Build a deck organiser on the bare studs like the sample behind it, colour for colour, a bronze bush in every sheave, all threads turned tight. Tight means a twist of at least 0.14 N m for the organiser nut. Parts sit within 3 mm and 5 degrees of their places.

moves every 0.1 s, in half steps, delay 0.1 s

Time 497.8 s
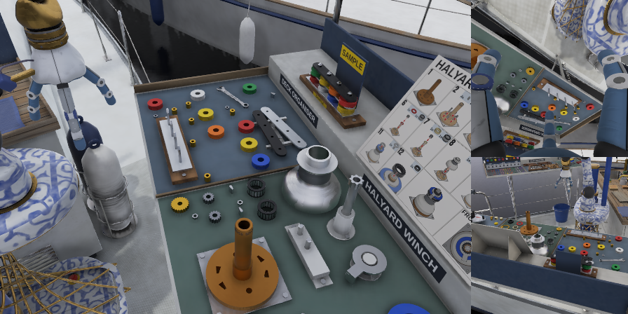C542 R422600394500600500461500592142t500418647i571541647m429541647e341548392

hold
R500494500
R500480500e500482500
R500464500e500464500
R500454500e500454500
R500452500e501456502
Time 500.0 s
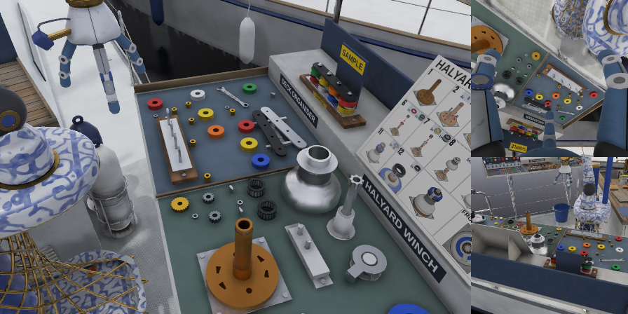C542 R440587403500600500461500592142t500418647i571541647m429541647e357534400

B544504500
B540504500
B535504500
B528503500
B519502500
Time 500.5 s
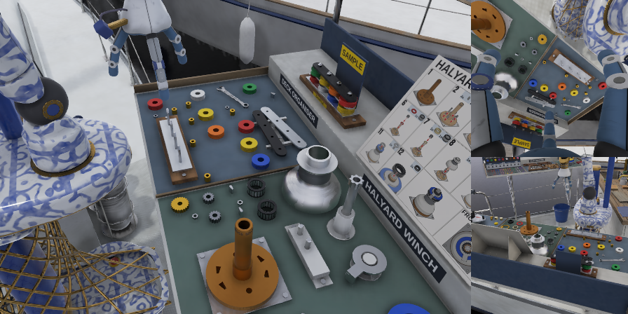C542 R459587414500600500461500592142t500418647i571541647m429541647e377534411

B509501500
hold
hold
hold
hold
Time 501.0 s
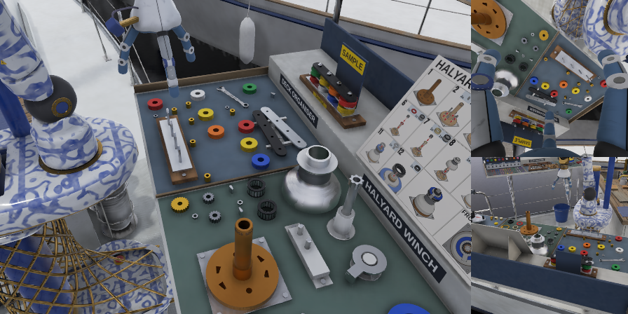C542 R462587415500600500461500592142t500418647i571541647m429541647e381534414

R499510512500504500500t500503500i497499500m503498500
R499522525500508500500t500509500i493496500m507496500
R501536539500512500500t500512500i490494500m510494500
R502546550500516500500t500511500i491494500m509495500
R501550557500518500500t500508500i491495500m509495500
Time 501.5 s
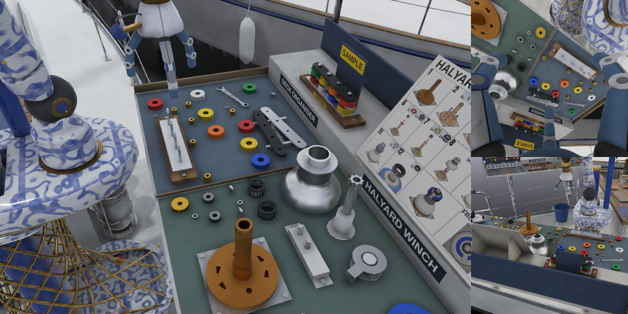C542 R462594423500600499469500595125t500430647i561535647m439535647e381534415

R501552557500518500500t500506500i491495500m509495500
R501552557500518500500t500505500i491495500m509495500
R501552557502518499500t500505500i491495500m509495500
R501552557502516499500t500506500i491495500m509495500
R500550555502516499500t500507500i491494500m509494500
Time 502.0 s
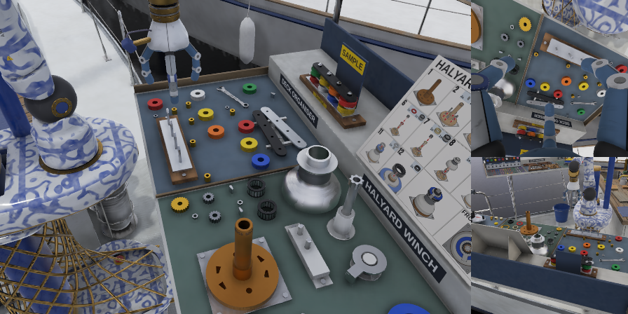C542 R462609438500600499485501599099t500439647i548528647m452528647e384533420

R500550555502518499500t500508500i490494500m510494500
R501552557500518500500t500508500i490494500m510494500
R501552557500518500500t500508500i490494500m510494500
R501552557502518499500t500508500i489494500m511494500
R500550555502518499500t500509500i491495500m509495500
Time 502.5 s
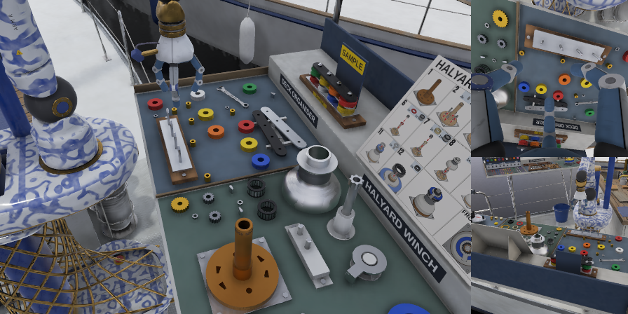C542 R462623454499600499502501600070t500451647i534520647m466520647e391531428

R500550555502518499500t500512500i495497500m505497500
R501552557502518499500t500512500i497498500m503498500
R501552557500518500500t500505499i498499499m502499499
R501550557500518500500t500503499i493496498m507496498
R501550557502516499500t500503500i499500500m501500500
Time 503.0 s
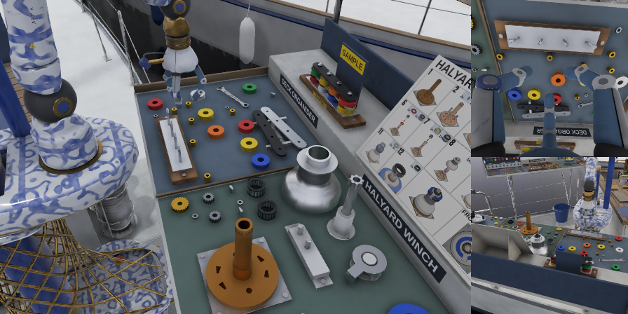C542 R463636468499600498518502598052t500463647i528516647m472516647e398532437

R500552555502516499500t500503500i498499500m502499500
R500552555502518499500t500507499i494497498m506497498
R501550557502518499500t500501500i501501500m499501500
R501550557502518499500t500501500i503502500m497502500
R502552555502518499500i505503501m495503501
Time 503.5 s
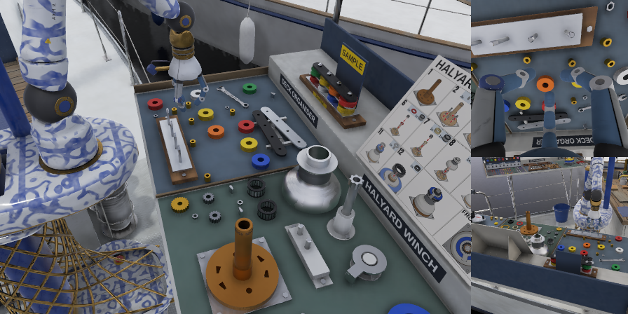C542 R463650483499600499534501594042t500468646i524514645m476514645e407535451

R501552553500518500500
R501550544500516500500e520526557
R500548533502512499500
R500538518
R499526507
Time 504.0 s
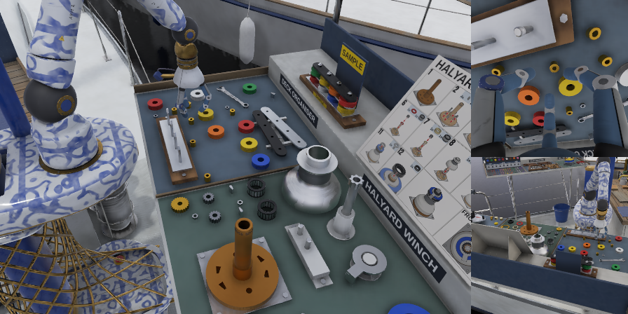C542 R463663495499600499546501589048t500468646i528516646m472516646e414542466

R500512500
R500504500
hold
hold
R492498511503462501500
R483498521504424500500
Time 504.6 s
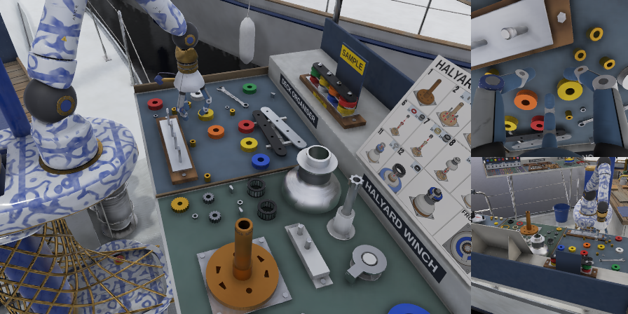C542 R463666495499600499546501589048t500468646i528516646m472516646e416543468

R481498525504406500500
R479500526504404500500
R480498527506402499500
R482498526506408499500
R482498526504436498500
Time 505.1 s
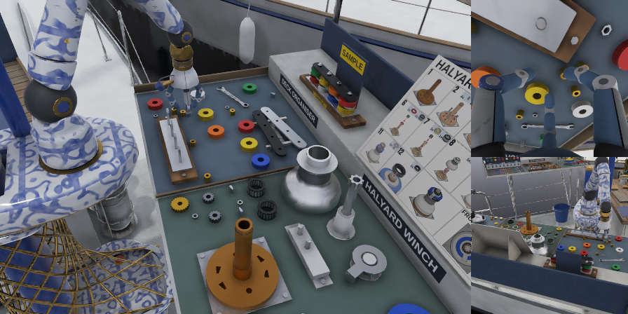C542 R458666502498600503467497594048t500468646i528516646m472516646e418542464

R481500525502468499500
R487500515
hold
hold
R499514503t500502500i499499500m501499500
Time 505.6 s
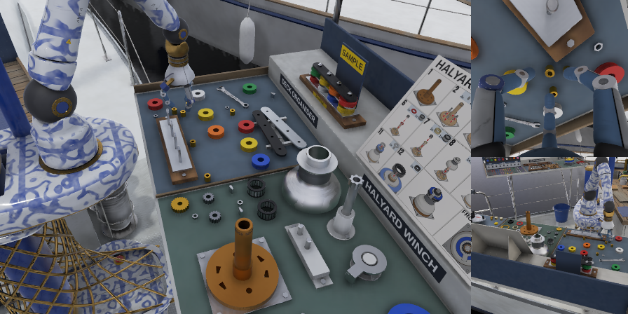C542 R454666507498600504440496580048t500468646i528516646m472516646e418542464

R497528504502500499500t500504500i497498500m503498500
R499532503t500504500
R500528500t500504500i497498500m503498500e509512518
R500522500t500504500i497498500m503498500
R500516500t500502499i497498499
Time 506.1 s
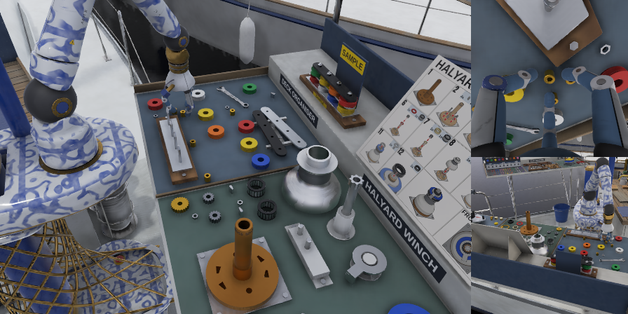C542 R454672507498600505440495580041t500472646i525514646m475514646e421545468

Rt500505499i493496498m507496498
Rt500500501i500500501m500500501
R500500500t500503499i496498499m504498498
Rt500499501i502501501m498501501
Rt500502501i499500501m501499501
R499502498t500503501i498499501m502499501
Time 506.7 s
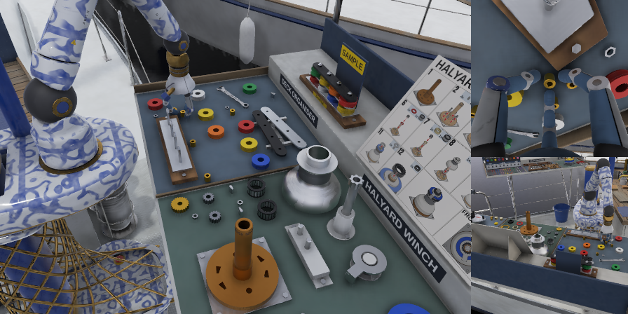C542 R454674507498600505440495580031t500476646i520512645m480512645e422546469

R499504498t500505500
Rt500506500i496497500m504498500
Rt500505500i496497500m504498500
Rt500505500i496498500m504498500
Rt500505500i496498500m504498500
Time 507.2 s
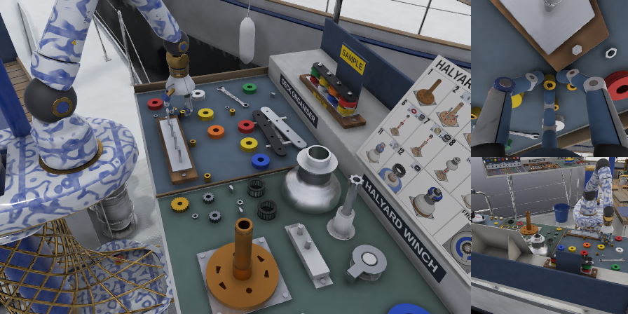C542 R454674507498600505440495580023t500482647i517510647m483510647e422546469

Rt500505500i496498500m504498500
R500498500t500505500i496497500m504498500
R500492500t500502499i498499499m501499499
R500482500t500505497i493496496m506496496
R501460497500506500500t500509495i488493493m511493493
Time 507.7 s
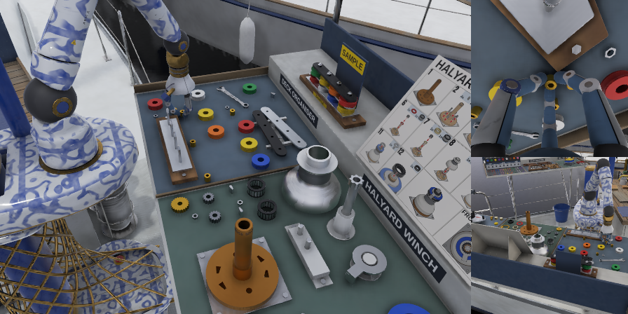C542 R454674507498600505440495580015t500487648i514508648m486509647e421546469

R502442490500512500500t500511494i486492492m514492492
R503436465500522500500m513492493
R504440438498530501500
R505450418498534501500
R507462408498536501500
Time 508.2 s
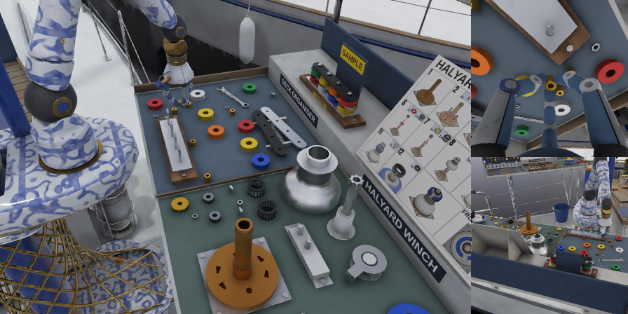C542 R455660500499600505453495588012t500488646i513508646m487508646e413539459

R507470404498536501500
R508476401498534501500
R507480399498534501500
R507486399498536501500
R508490401500536500500
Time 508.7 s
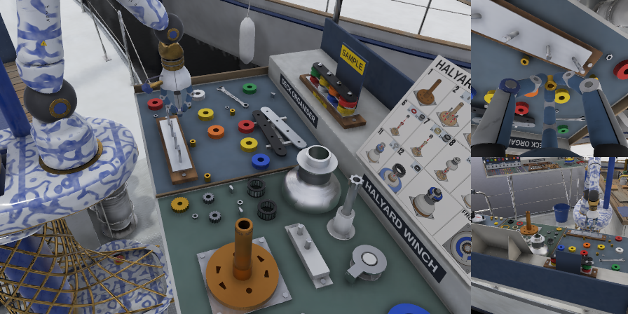C542 R457652475500600505483495598012t500488646i513508646m487508646e404533444

R510492400500534500500
R508494401498534501500
R508496410498530501500
R507500430497520499500
R504500452497510499500
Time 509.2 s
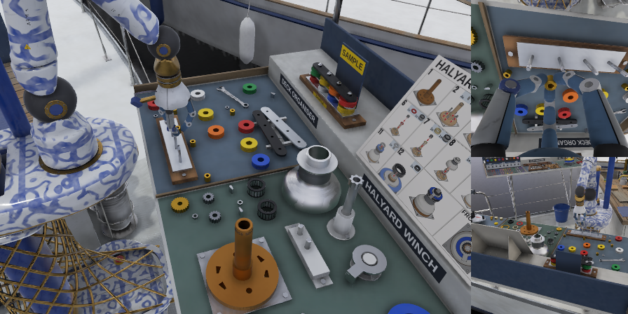C542 R459650449502600506514494599012t500488646i513508646m487508646e399532435

R501500475
hold
hold
hold
R504508498497500504500
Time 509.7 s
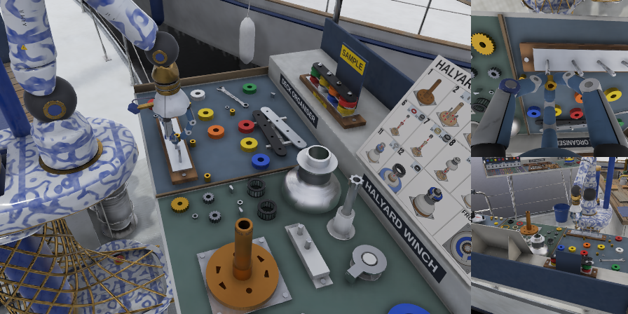C542 R459650442502600505519495598012t500488646i513508646m487508646e398532434

R505518496496500506500
R505520497
R501522497
R499532498
R500544500
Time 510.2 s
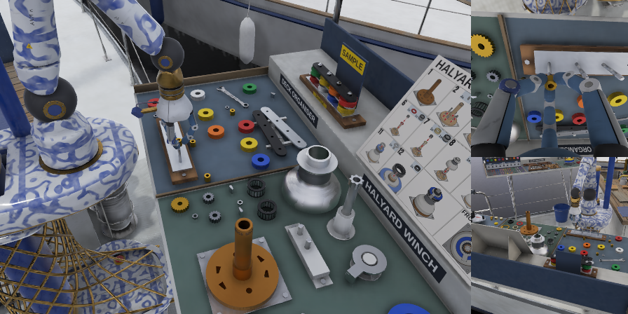C542 R460654442499600503519497598012t500488646i513508646m487508646e404532437

R501554502
R500554500
R500544500500500500500
R500530500
R500514500
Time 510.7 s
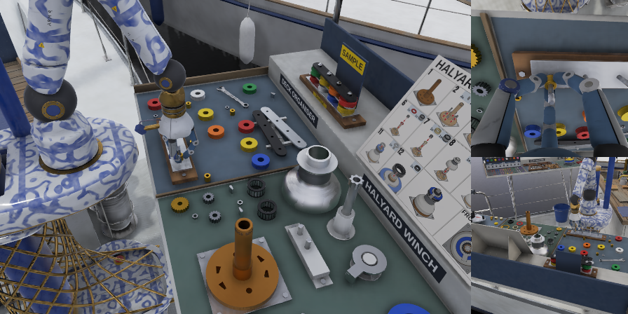C542 R460667442499600503519497598012t500488646i513507646m487508646e416536442

hold
hold
R500502500500506500500t500507496i490494494m509495495
R501498502500510500500t500503499i496498498m503498499
R501486502500508500500t500499500i500501500m499500500
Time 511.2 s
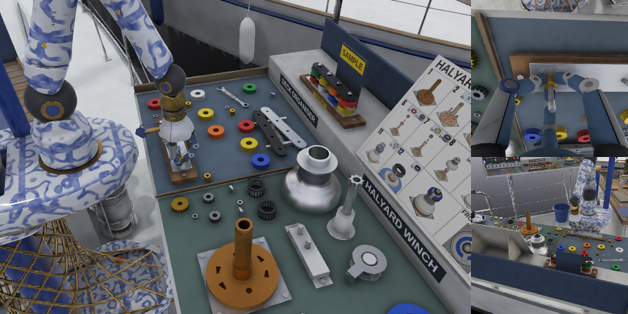C542 R460669442499600503520497598012t500488646i513507646m487508646e418536443

R500468500t500499500i501501500
R500438500t500499500i501501500m498501500
R500416500t500498500i502501500m498501500
R499424498t500493500i505503500m495503500
R499446498t500492499i505503500
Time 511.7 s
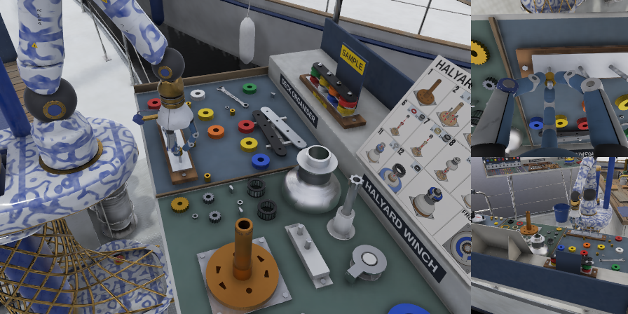C542 R460657442500600503524497597017t500485647i515508646m485509646e406533438

R500472500t500494500
R500490500
hold
hold
hold
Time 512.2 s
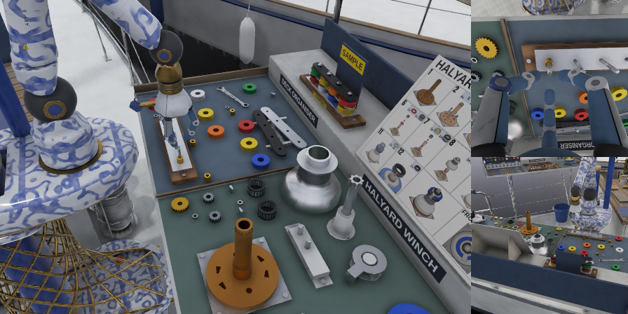C542 R460650442500600503524497597029t500477647i520511646m481511646e400532435

hold
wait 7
R516502492497514499500
R533506486494526496500
R542514482491530495500
R542520480491532495500
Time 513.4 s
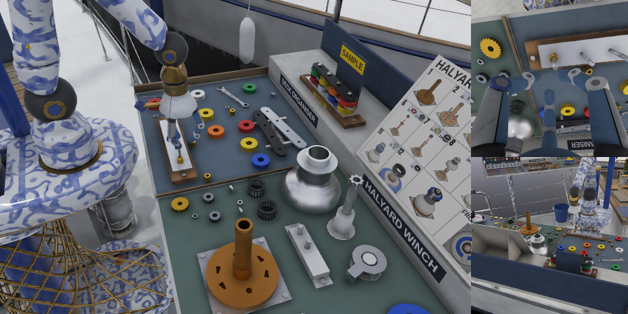C542 R464651440501600500535500593030t500477647i520511647m481511646e403532436

R540524481493534494500
R539528484492534493500e545514534
R537532485492532493500e545518539
R533534486492530493500
R527532487495522494500
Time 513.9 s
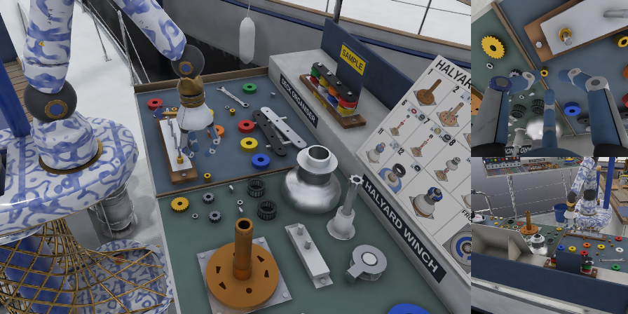C542 R476659434505599491564504577030t500477647i520511647m481511646e418537446

R522528490498512496500
R513516494
hold
hold
hold
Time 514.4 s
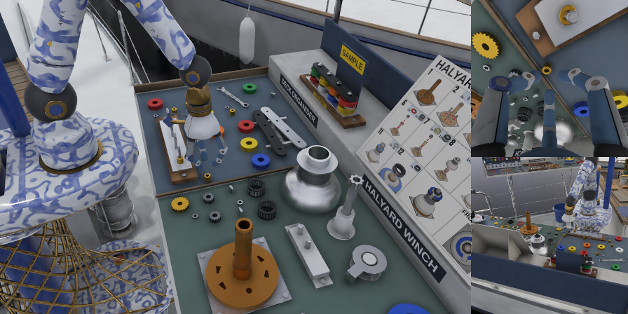C542 R479663433506599490568503573030t500477647i520511647m481511646e422539448

R500520500
R498538501
R498544501
R497540499
R499530498
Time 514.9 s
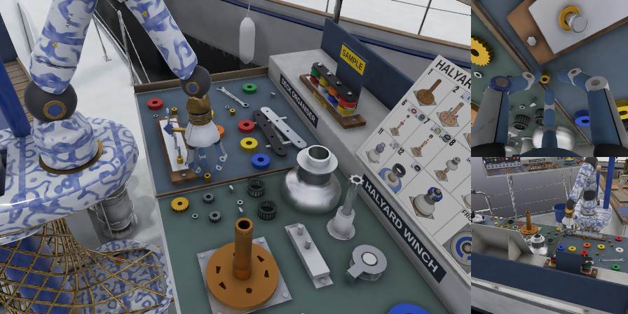C542 R478671433506599490568504573030t500477647i520511647m481511646e427542449

R500520500
hold
hold
hold
Rt500502500m502499500
hold
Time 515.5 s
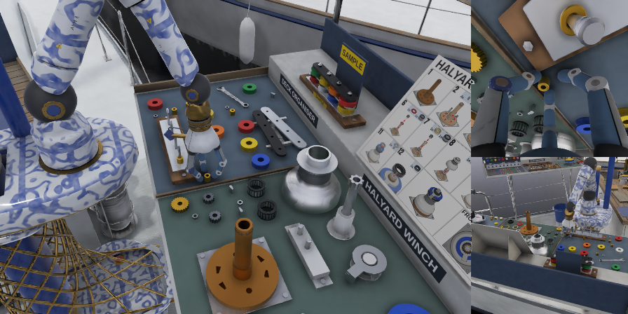C542 R478674433506599490568503573029t500478647i520511647m481511646e431544450

hold
Rt500502500m502499500
hold
Rt500502500m502499500
Rt500502500
Rt500502500m502499500
Rt500502500
Rt500502500
Rt500503500m501498500
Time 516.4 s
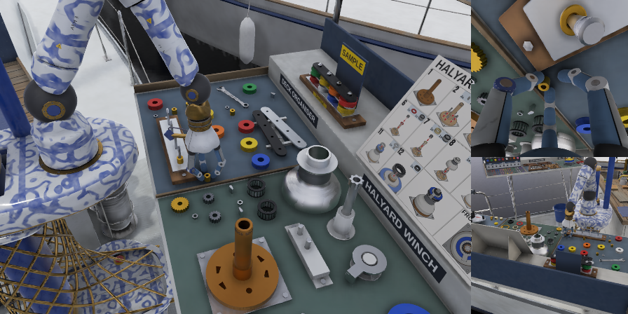C542 R478674433506599490568503573024t500482647i520511647m484510647e431544450

hold
Rt500502500
R502500504t500501500m502498500
R502500510
R503500516
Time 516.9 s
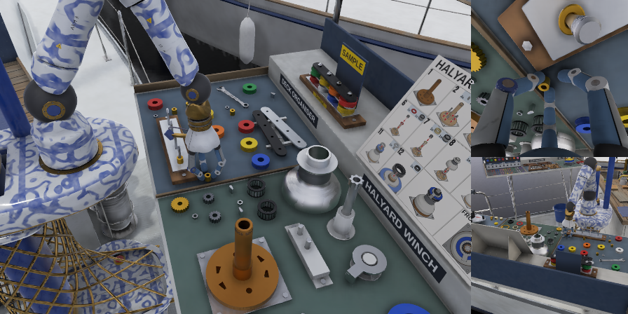C542 R478674433506599490568503573023t500483648i520511647m484509647e431544450

R503500521
R505500524
R506500522
R504500518
R503500512
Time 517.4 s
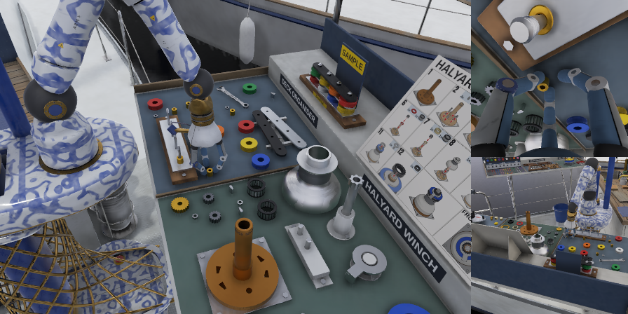C542 R480674439506599490568504573023t500483648i520511647m485509648e431544453

R502500508
hold
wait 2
Rt500498499m498501499
hold
hold
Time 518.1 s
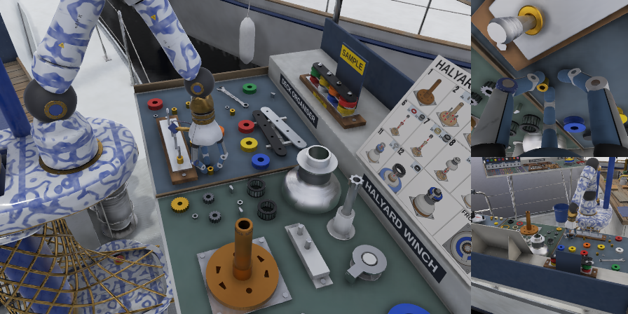C542 R480674440506599490568503573023t500483647i520511647m484509647e431545454

Rt500498499m497502500
Rt500497500
Rt500497500
Rt500497500
Rt500498500
hold
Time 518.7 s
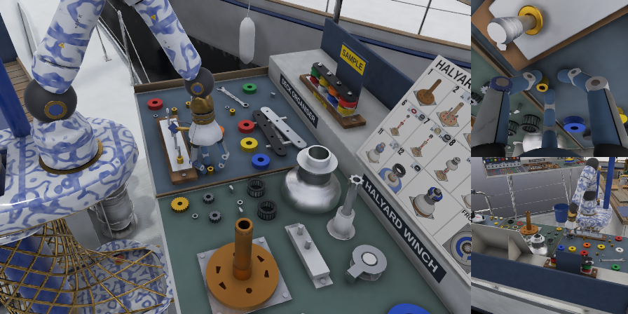C542 R480674440506599490568503573029t500478646i520511647m481511647e431545454

hold
R500486500
R500472500
R499462498
R501460497
R500464500
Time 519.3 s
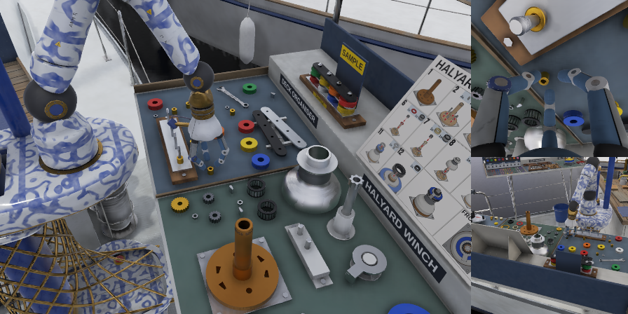C542 R480669440506599490568503573030t500477646i520511647m481511647e427542453

R500470500498500501500
R500482500
hold
hold
hold
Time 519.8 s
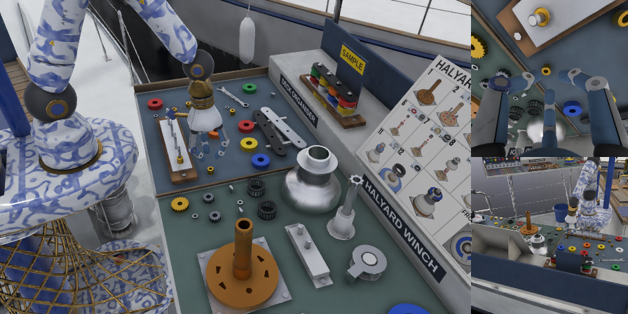C542 R480663440506599489568504573030t500477646i520511647m481511647e422540451

R501502497506494504500t500494500i505503500m494503500
R502504495513488509500t500491500i508505500m491505500
R505506491513488509500m492504500
R506508488512490507500
R503510488
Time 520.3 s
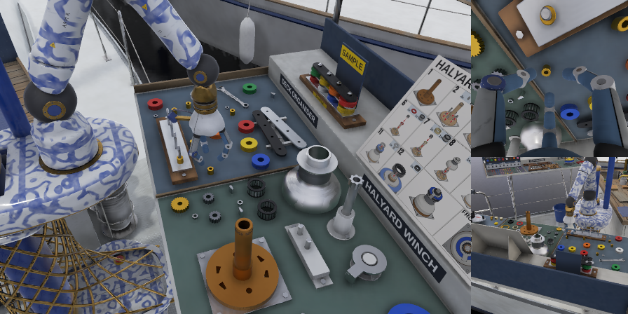C542 R480664439500600498562501579047t500468646i527516647m473516647e426541447

R505510487503498501500
hold
R501502497
hold
hold
R500522500t500502500i498499500m503498500
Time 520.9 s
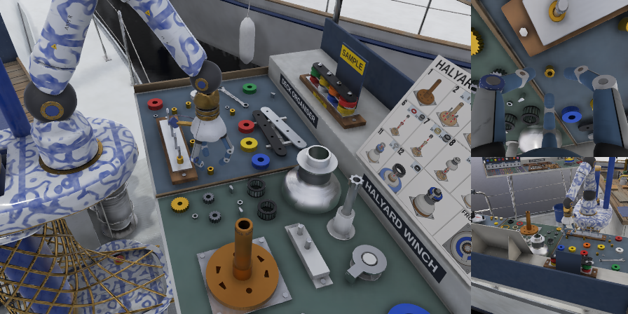C542 R481666437500600500561500579048t500468646i528516647m472516647e428542446

R500544500t500505500i496497500m505497500
R500544500
R500530500t500505500i496498500m505497500
R498516501t500505500i496498500m505497500
Rt500505500i496498500m505497500
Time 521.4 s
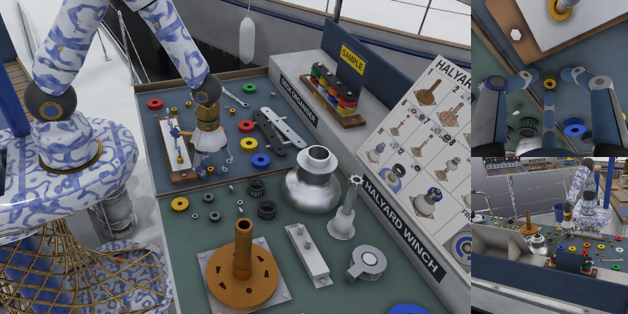C542 R481674437500600500561501579037t500474646i524514647m478513647e434545447

Rt500505500i496498500m505497500
Rt500505500i496498500m505497500
Rt500505500i496498500m505497500
Rt500505500i496497500m505497500
Rt500505500i496497500m505497500
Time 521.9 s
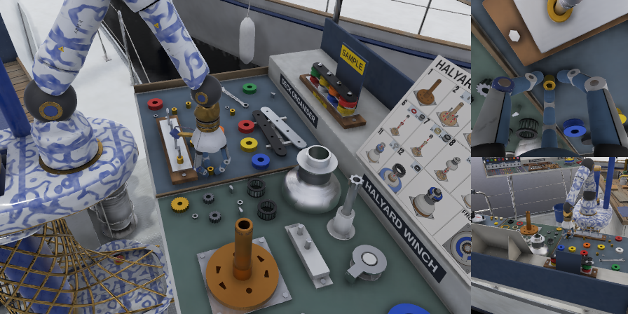C542 R481675437500600500561500579022t500481646i518511647m485509647e435545447

R500498500t500505500i496497500m505497499
R500490500t500505500i495498500m506497499
R500480500t500499500i498499500m501499499
R498460501500494500500t500504498i494497497m506496497
R492442506501488502500t500508495i489494493m511493493
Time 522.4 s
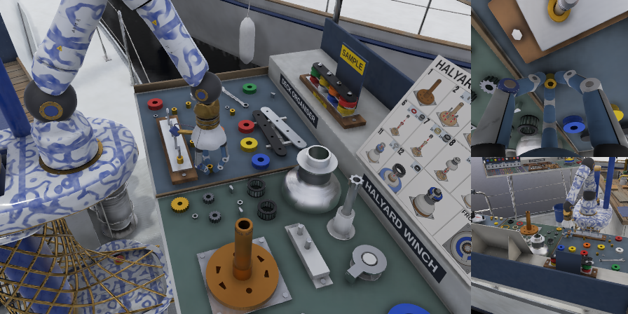C542 R481672437500600500561500579015t500485647i515509648m488507647e433544446

R472432520500478500500t500512494i486492492m515492491
R451432537500472500500
R435442549500468500500i488493493
R428454554501468502500
R426464555501468502500
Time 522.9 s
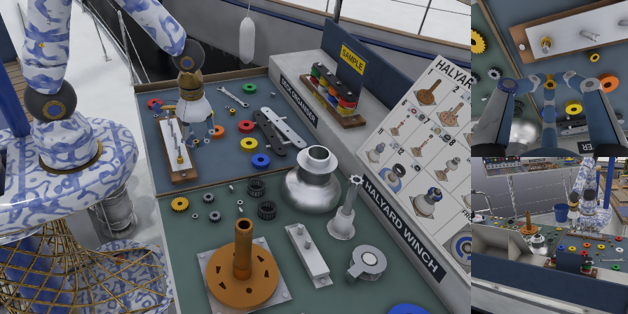C542 R470655446501600500541500591012t500486646i514508646m489506646e414535443

R430472553501470502500
R445482542499480503500
R463492529
R481498516501498502500t500509496i490493495m512493494
Rt500507497i492494496m510495495
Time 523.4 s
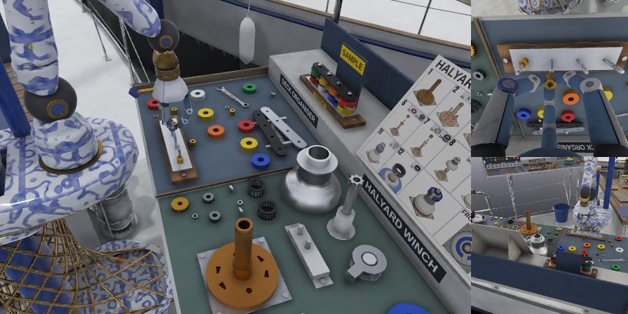C542 R455650457500600499524501597012t500486646i514508646m489506646e399532437

hold
hold
R503508501
R504518500
R503522501
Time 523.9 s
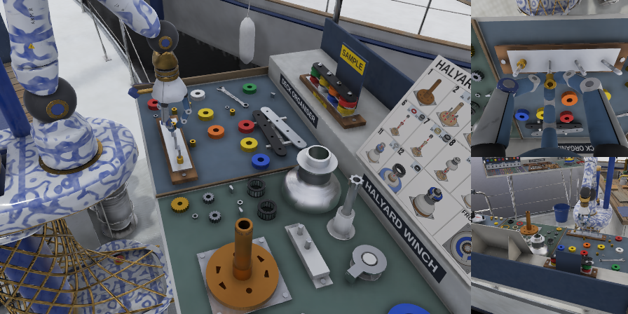C542 R455651457500600500524500597013t500486646i514507646m489506647e399532437

R500522500501500497500
R499532498
R500544500
R501554502t500508496i491495495m510493494
R500554500500500500500t500509495i489494494m511493493
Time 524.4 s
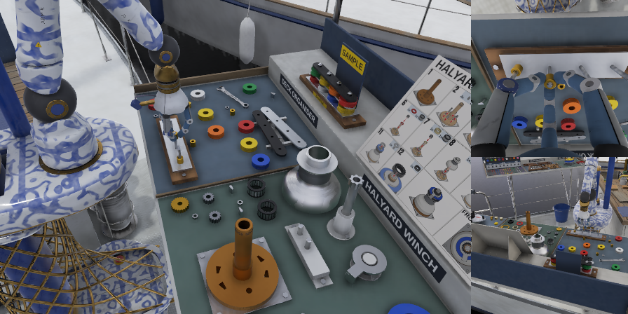C542 R456660457500600500524500597013t500486646i514507646m489506647e406533442

R500544500t500511495i488493493m513492492
R500530500i488493493
R499514498t500509496i490494495m511493494
Rt500508497i492495496m509495495
Rt500508496i490494495m510494494
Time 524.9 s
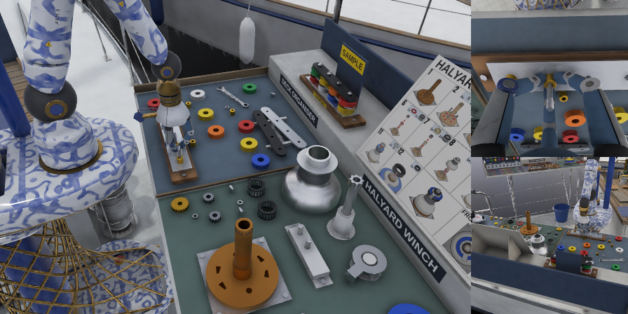C542 R455669457500600500524500597012t500486646i514507646m489506646e415536447

Rt500510495i489493494m512493493
Rt500508497i491495496m509494495
R501502502500494500500t500502499i497498499m503498499
R501498502500488500500t500499500i501500500m499500500
R500486500t500498500i501501500m499501500
R500466500t500498500i502501500m498501500
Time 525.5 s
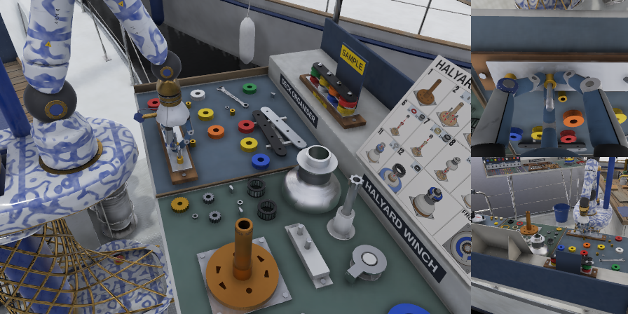C542 R456669457500600500520500598014t500485647i515508646m488506647e414536447

R500434500t500498500i502501500m498501500
R501410502500498500500t500495500i505503500m494504500
R510414513500496500500t500490500i509506500m489507500
R524434531498494501500t500486500i512507500m487508500
R544476556498492501500i508505500
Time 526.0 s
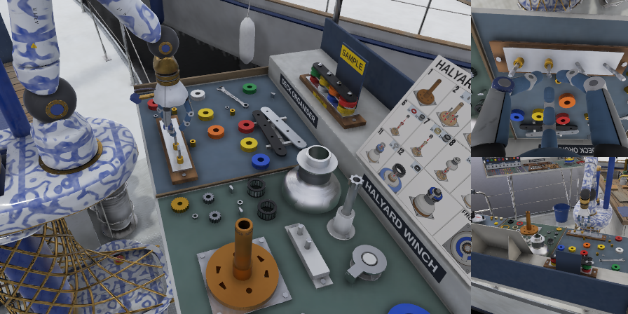C542 R456652458501600501517499598027t500479647i520511646m483510647e401532438

R558512576501490502500t500494500m494504500
R565530586501490502500e574526576
R566532588500490500500
R564532589502490499500
R566534588502490499500
